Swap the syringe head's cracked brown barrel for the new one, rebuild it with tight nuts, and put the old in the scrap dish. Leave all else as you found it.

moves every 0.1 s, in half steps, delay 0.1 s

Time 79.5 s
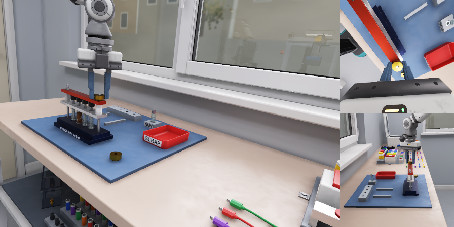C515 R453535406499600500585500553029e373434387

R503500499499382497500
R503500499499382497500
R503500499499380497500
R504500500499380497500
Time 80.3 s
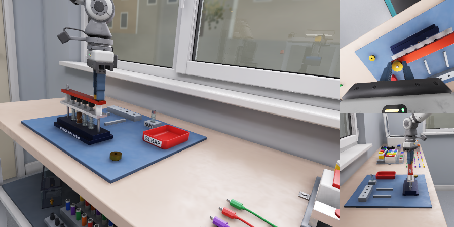C515 R453535406499600500441500581029e373434387

R504500502499382497500
R504500502499380497500
R504500502499380497500
R502500501499380497500
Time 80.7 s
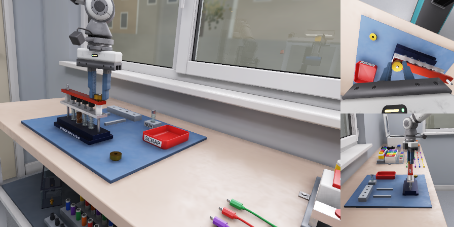C515 R453535406499600500401499513029e373434387

R502500501499382497500
R502500501499380497500
R502500501499380497500
R502500501501380498500
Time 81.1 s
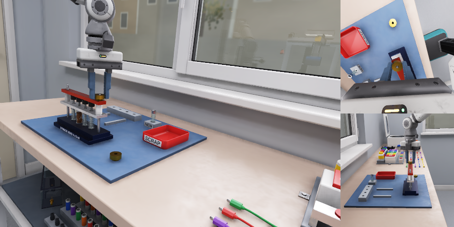C515 R454535406499600500423499436029e373434387

R502500501501382498500
R500500500501388498500
R500500500501426498500
hold
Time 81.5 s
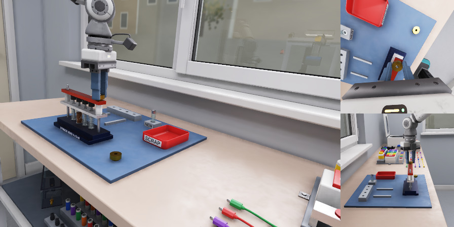C515 R454535406500600500490500400029e373434387

hold
R500500500500500500500
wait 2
R500500500500500500510
R500500500500500500507
hold
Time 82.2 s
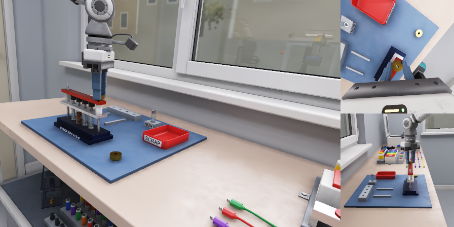C515 R454535406500600500496500400029e373434387

hold
R500498500500524500500
R500498500500568500500
R500500500502604501500
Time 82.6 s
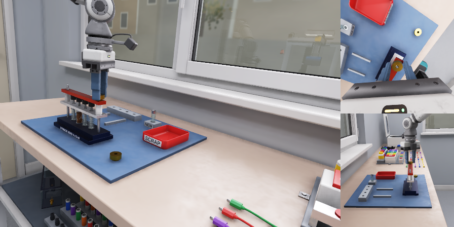C515 R454535406500600500486500401036e373434387

R500500500502618501500
R500500500500618500500
R500500500500618500500
R500500500500618500500
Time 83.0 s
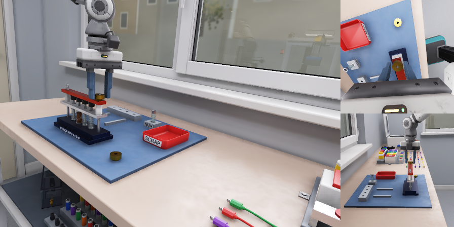C515 R454535406500600500419500441036e373434387

R500500500502620501500
R500500500502620501500
R500500500502620501500
R500498500500618500500
